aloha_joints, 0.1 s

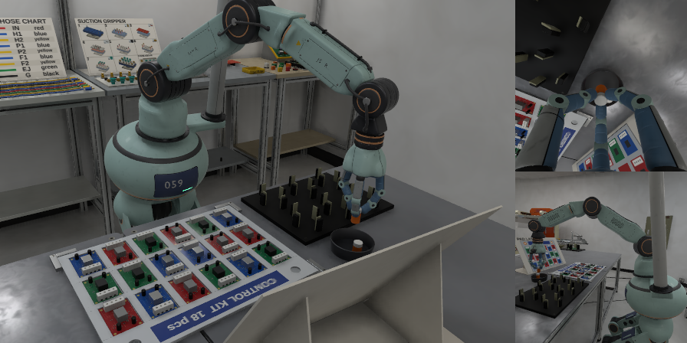R joints -17 43 63 -3 63 16, 584 189 90, 0 0 -100, 100 5 0, 16, tips 0 -16 147, 14 8 147, -14 8 147. Torso joints 187. Base. Camera 1119 -484 528, -74 54 -40, 57 82 5
[-0.305, 0.754, 1.104, -0.061, 1.101, 0.281, 0.11, 0.000, -0.016, 0.147, 0.014, 0.008, 0.147, -0.014, 0.008, 0.147, 0.187, 0.000, 0.000, 0.000]

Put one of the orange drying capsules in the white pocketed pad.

[-0.292, 0.745, 1.118, -0.058, 1.097, 0.267, 0.01, 0.000, -0.012, 0.145, 0.009, 0.006, 0.145, -0.009, 0.005, 0.145, 0.187, 0.000, 0.000, 0.000]
